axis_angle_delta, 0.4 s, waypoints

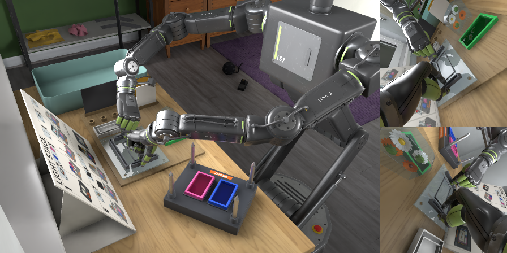R 590 -259 821, 44 -3 -90, 9 100 0, 0, tips 16 37 123, 16 57 124, 7 44 63, -10 41 57, -22 41 51. L 605 -114 821, 30 -4 -95, 9 100 -1, 0, tips 15 -34 124, 16 -54 126, 6 -44 67, -10 -40 59, -21 -39 54. Base. Camera 948 609 1567, -47 -64 -62, -81 59 1

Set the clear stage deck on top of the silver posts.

right position: 0.1 0.0 2.2; thumb: 0.3 2.3 -1.0; index: 0.4 -2.2 -1.0; middle: 0.0 0.1 -0.1; ring: -0.1 0.2 -0.1; little: 0.0 0.0 0.0
left position: 0.0 0.0 2.0; rotation: 0.97 -0.04 -0.22 0.2; thumb: 0.3 -2.5 -1.0; index: 0.5 2.6 -1.2; middle: 0.0 -0.1 -0.3; ring: 0.0 -0.1 -0.2; little: 0.0 -0.1 -0.2
base: 0.0 0.0 0.0
